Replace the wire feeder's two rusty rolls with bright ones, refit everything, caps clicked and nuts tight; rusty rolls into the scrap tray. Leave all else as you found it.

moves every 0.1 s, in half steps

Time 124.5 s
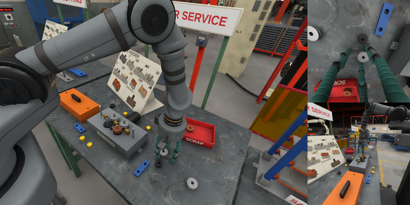C537 R523639343500600500404500471058e498511336

hold
hold
hold
hold
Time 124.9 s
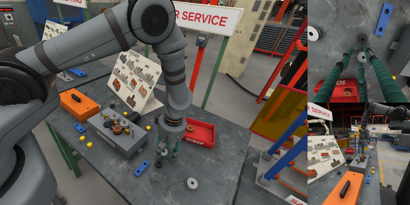C537 R523639343500600500404500471046e499511336

hold
hold
hold
hold
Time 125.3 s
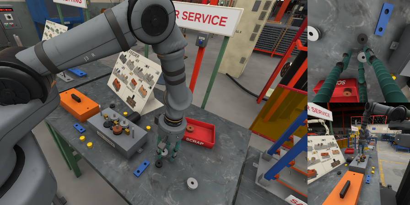C537 R523639343500600500404500471045e498511336

R500480500500502500500
R497458500500506500500
R482438506500520500500e459452498
R466426511501534502500e440442497
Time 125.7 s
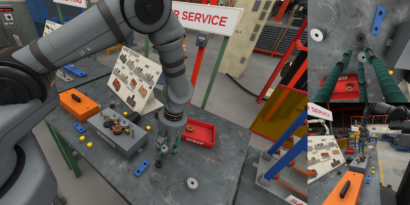C537 R522631344500600500403500478045e494504336

R449422518501542502500
R438424521498546501500
R435424523498548501500
R432426523500548503500
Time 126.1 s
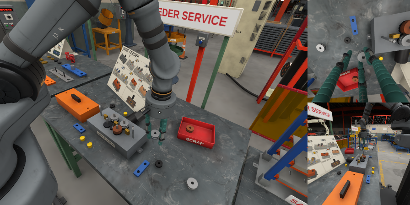C537 R509613348501600500401501512045e477491336

R426434525500546503500
R421446528500546503500
R413470530501548502500
R405492533501548502500
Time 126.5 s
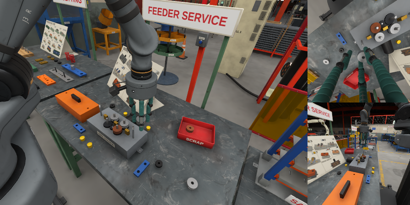C537 R492602354500600500411500546045e458482337

R403504534498546501500
R403508534500546503500
R403512534501546502500
R405516533501546502500
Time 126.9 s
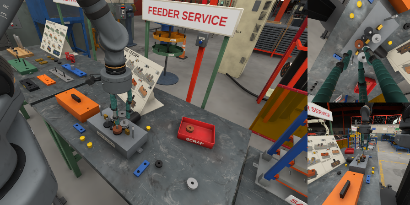C537 R471604362500600500433500574045e444481340

R411518531501544502500
R423520527501540502500
R449526518501530502500
R474530509501520502500
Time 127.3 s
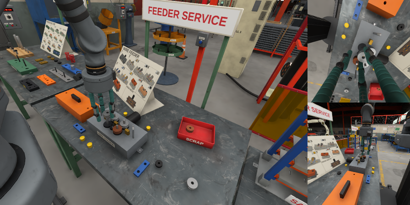C537 R454609367500600500457500590045e436483345

R492520503
R498506501
hold
hold
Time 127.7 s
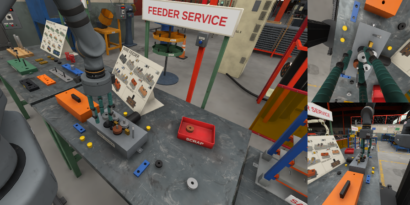C537 R453612368499600500461500592045e436485347

hold
hold
hold
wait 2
R500500500
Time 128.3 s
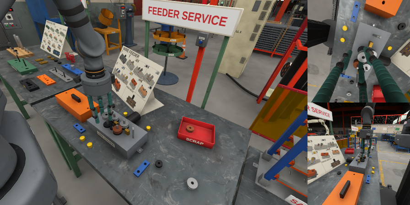C537 R453611368499600500461500592045e436485347

R500502500500502497500
R500506500
R499508498500500500500
R500508500
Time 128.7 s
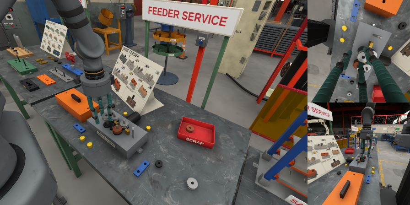C537 R453613368500600500461500592045e436486347

R500508500
R500508500
R500508500
R500508500
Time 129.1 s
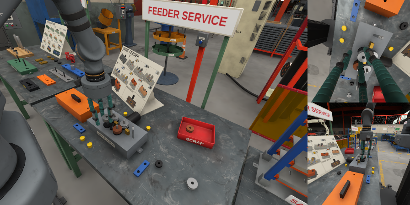C537 R453615368500600500461500592045e437487348

R500510500
R500510500
R500508500
R500508500
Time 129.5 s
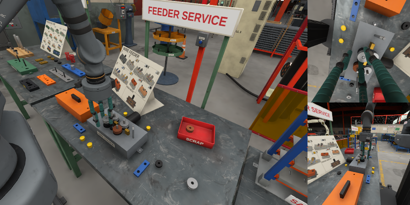C537 R453617368500600500461500592045e438488350

R500508500
R500508500e497512500
R500508500e501510502
R500508500e504506505
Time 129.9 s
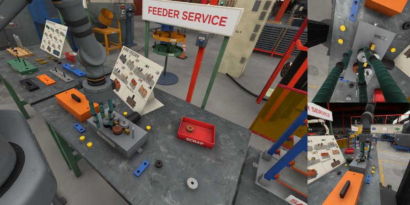C537 R453619368500600500461500592045e439490350

R500510500e502506503
R500508500e504508505
R500508500e502508503
R500506500
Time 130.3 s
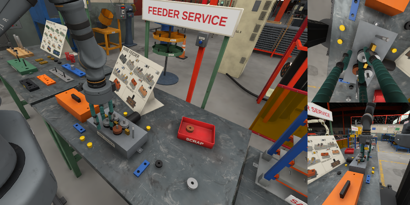C537 R453621368500600500461500592045e440492351

hold
hold
R500502500500500500512
hold
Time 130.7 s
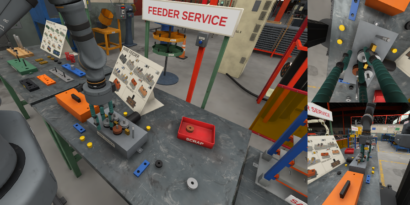C537 R453622368500600500461500592047e440492351

R500500500
hold
R500496500
R500478500
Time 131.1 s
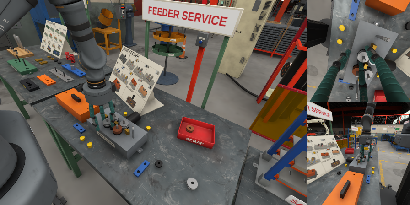C537 R453621368500600500461500592058e439492351

R503458498
R521448484
R541452467
R556474458
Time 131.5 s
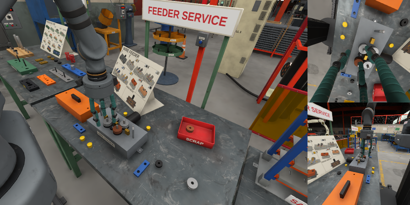C537 R457611364500600501461500592058e439485344

R561502457
R540524470
R518536487
R505534496
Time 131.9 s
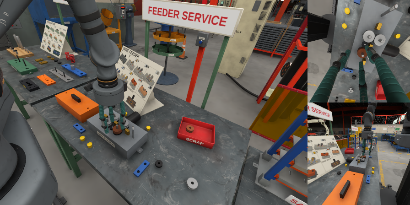C537 R466615358499600500461499592058e448487343

R502530499
R500526500
R500524500
R500514500
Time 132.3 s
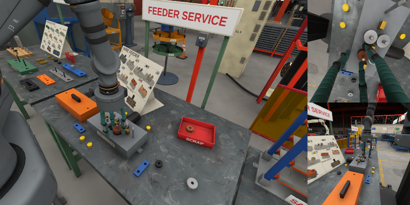C537 R466621358500600500461500592058e451491346

hold
R500500500
R500500500500500500478
hold
R500500500
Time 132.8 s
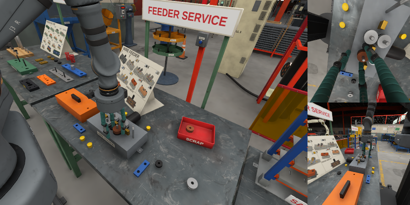C537 R466622358500600500461500592052e451492346

hold
hold
hold
hold
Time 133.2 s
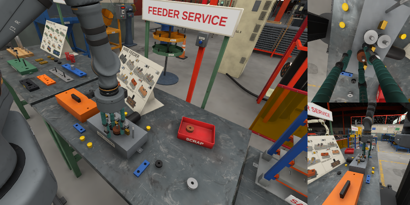C537 R466622358500600500461500592047e451492346

hold
hold
hold
R499490498
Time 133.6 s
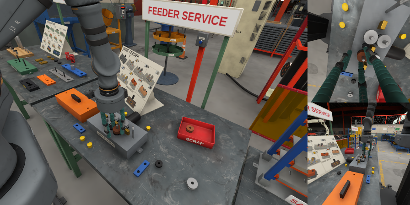C537 R466622358500600500461500592047e451492346

R499478498
R500472500
R500470500
R502460499500502500500
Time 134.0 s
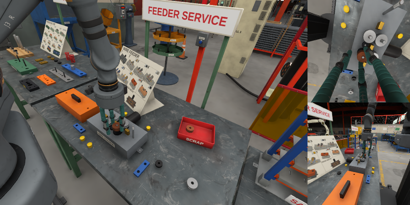C537 R466616358500600500461500592047e449488344

R507448500500506500500
R532444503500512500500
R563446508500516500500
R587464513500520500500
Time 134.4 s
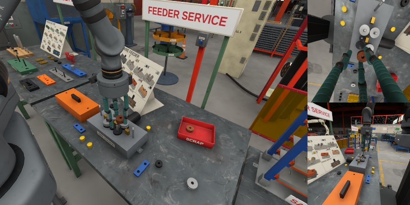C537 R473605359500600500469500595047e447481339

R599482516500522500500
R601498515500522500500
R602506514502522499500
R602516514503522498500
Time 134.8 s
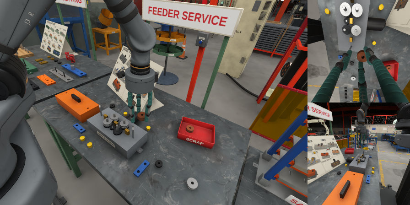C537 R495603362499600499485501599047e461486341

R601522515503522498500e567544510
R599524516502522499500
R600526513500522497500
R601528515502522496500
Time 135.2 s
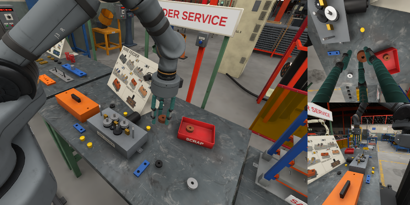C537 R517609365499600499502501600047e478496345

R601526515503522498500
R600526513502522499500
R600526513502522496500
R599526516502520496500
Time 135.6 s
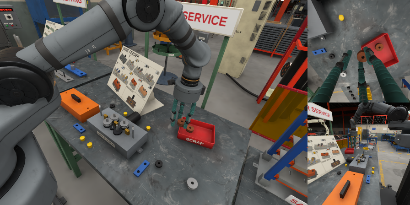C537 R539615368499600499519501598047e495509346

R599526516503520498500
R592528514503520498500
R581528512503518498500
R553532511502514496500
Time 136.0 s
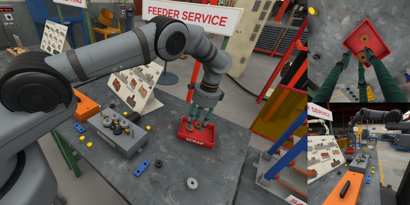C537 R559621370499600499534501594047e511525345

R528534507502508496500
R509520506
R502504503502502499500
hold
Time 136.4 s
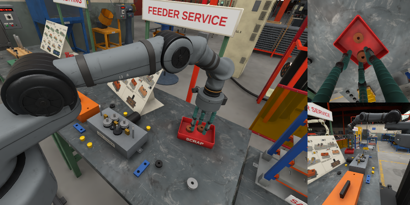C537 R562626371500600500538500593047e513531345

hold
hold
R503516500
R504534499
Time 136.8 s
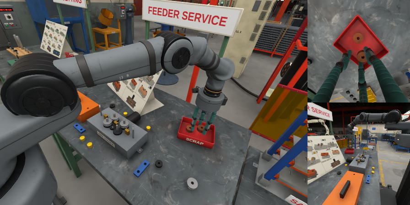C537 R562627371500600500538500593047e514532345

R506544498
R504544499
R501536502
R498524501
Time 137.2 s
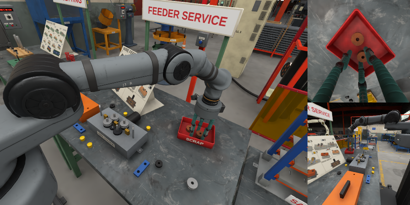C537 R563636371500600500538500593047e515539345

R500510500
hold
hold
R500500500500502500511
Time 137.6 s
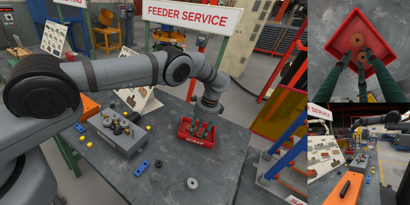C537 R563638371500600500538500592047e515540345

hold
hold
hold
R500496500
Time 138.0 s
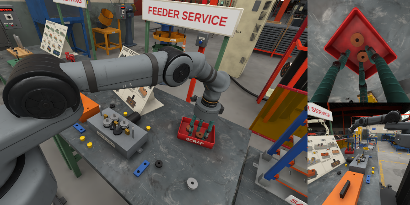C537 R563638371500600500539500592058e515540345

R500476500
R499452496500498500500
R493440480500488500500
R486440461500480500500
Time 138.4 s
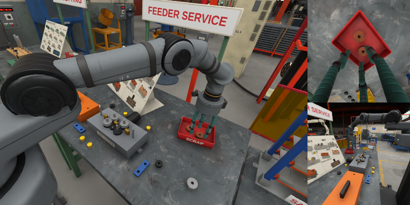C537 R562627368501600501533499594058e514532344

R477466432498472501500e479434471
R468494409498466501500e479448461
R465506399498466501500e483454453
R465506399498466501500e486462451
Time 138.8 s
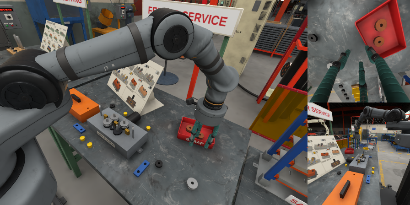C537 R556625349501600501509499600058e509518336

R466506398497464502500
R466506398497464502500
R466508398498466501500
R466508401498466501500
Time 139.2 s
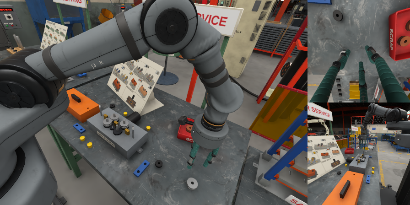C537 R548627327500600501482499598058e507511324

R468508407497466500500
R474510417498470501500
R481522444498478501500
R490530470498486501500
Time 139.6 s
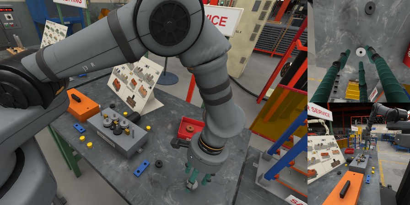C537 R543630312501600501462499593058e506509313

R496522491
hold
R500500500
hold
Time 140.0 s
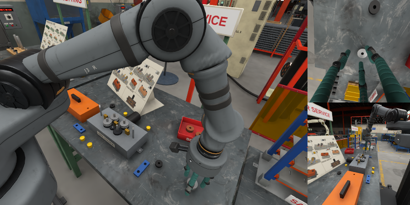C537 R543632311500600501461500592058e507510312

hold
R500514500
R497528500
R500532500
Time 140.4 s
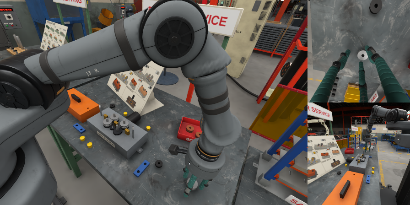C537 R542636311500600500461500592058e508513312

R502526499
R500514500
hold
hold
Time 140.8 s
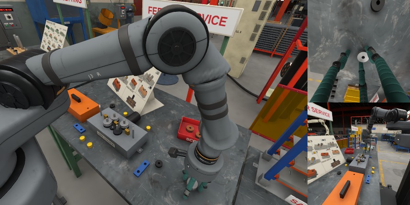C537 R542639311500600500461500592058e510515312

R500500500500500500478
R500500500
hold
hold
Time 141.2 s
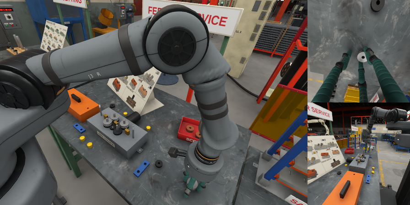C537 R543639311500600500461500592047e510515312

hold
hold
hold
hold
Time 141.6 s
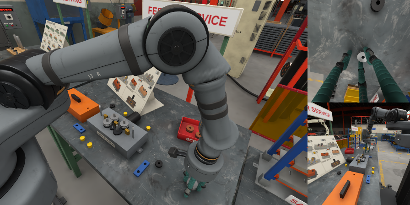C537 R543639311500600500461500592046e510515312

hold
hold
R495478504
R486458508
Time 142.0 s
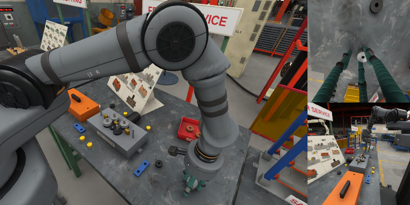C537 R542636311500600500461500592046e509514312

R462448523
R437448539
R421450548
R415450550
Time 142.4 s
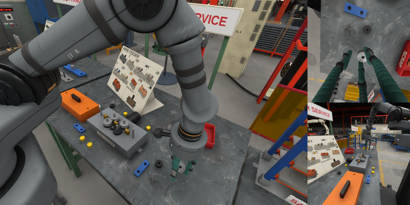C537 R528625320501600501461500592046e497502318

R417450552
R415448553
R414448552e414456532
R414450552
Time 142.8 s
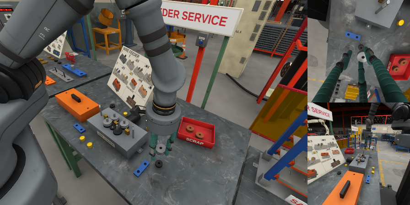C537 R509613331501600501461500592046e479491325

R413450554
R415452553
R413460554
R410470557
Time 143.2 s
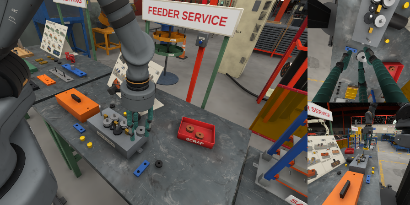C537 R490604343501600500461500592046e460482330

R407484556
R407498556
R415518553
R427534546
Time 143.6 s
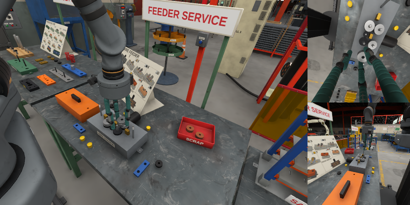C537 R471605355501600499461501592046e446480336

R453542530
R476538515
R494522505
R500506500
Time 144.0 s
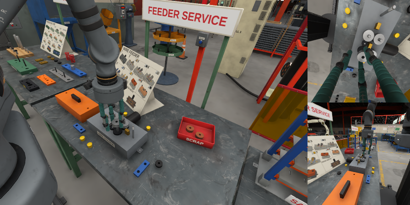C537 R466612358500600500461500592046e446484342

hold
hold
hold
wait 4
R500500500
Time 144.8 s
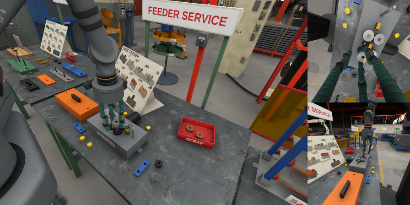C537 R466612358500600500461500592046e446484342

R500502500
R500506500
R500508500
R500510500
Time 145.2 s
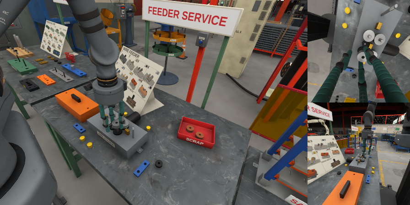C537 R466613358500600500461500592046e447485342

R500510500
R500510500
R500510500
R500510500
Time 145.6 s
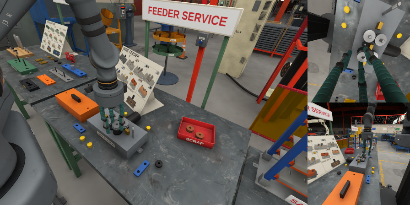C537 R466615358500600500461500592046e448487343

R500508500
R500508500
R500510500
R500510500
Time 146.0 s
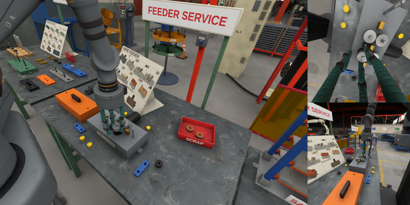C537 R466618358500600500461500592046e449488345

R500510500
R500510500
R500510500
R500510500
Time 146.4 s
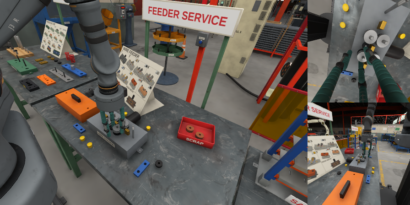C537 R466621358500600500461500592046e451490346

R500510500
R500506500
hold
hold
R500502500500500500512
